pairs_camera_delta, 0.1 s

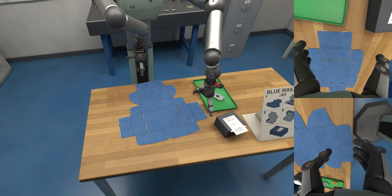R -40 -194 1216, 7 83 56, -15 -55 82, 56, tips 0 -39 144, 23 35 146, 0 35 146, -23 35 146. L 341 31 993, 5 69 72, 20 70 -68, 126, tips 0 94 133, 23 -92 135, 0 -92 135, -23 -92 135. Base. Camera 869, -4 -69 -72

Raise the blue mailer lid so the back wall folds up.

R: position x=+2 y=-4 z=+5 rotation rx=+0.4 ry=-0.3 rz=-1.4 grip=-7 thumb thumb_x=+0 thumb_y=+2 thumb_z=+0 index index_x=+0 index_y=+1 index_z=+0 middle middle_x=+0 middle_y=+1 middle_z=+0 ring ring_x=+0 ring_y=+1 ring_z=+0 | L: position x=+1 y=+4 z=+4 rotation rx=-0.4 ry=-0.2 rz=-1.0 thumb thumb_x=+0 thumb_y=+0 thumb_z=+0 index index_x=+0 index_y=+0 index_z=-1 middle middle_x=+0 middle_y=+0 middle_z=-1 ring ring_x=+0 ring_y=+0 ring_z=-1 | base forward=+0 left=+0 turn_left=+0.0
